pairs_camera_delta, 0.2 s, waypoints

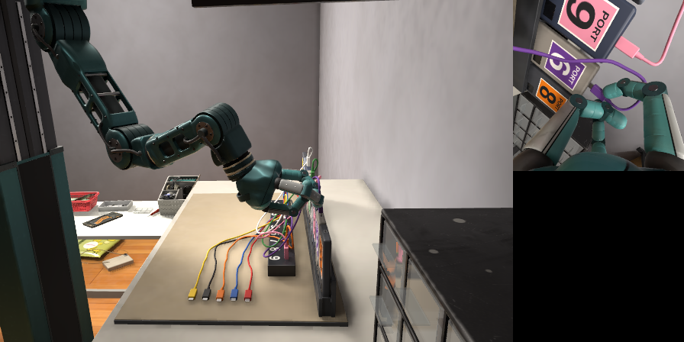R 118 65 736, 93 36 4, 36 -90 -25, 24, tips 0 29 107, 14 8 136, -14 8 136. Base. Camera 436, -3 -96 -27

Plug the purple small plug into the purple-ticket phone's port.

position x=+0 y=+2 z=+0 rotation rx=+0.0 ry=+0.0 rz=+0.2 grip=-15 thumb thumb_x=+0 thumb_y=+0 thumb_z=+0 index index_x=-21 index_y=-12 index_z=-19 middle middle_x=+21 middle_y=-12 middle_z=-19 | base forward=+0 left=+0 turn_left=+0.0
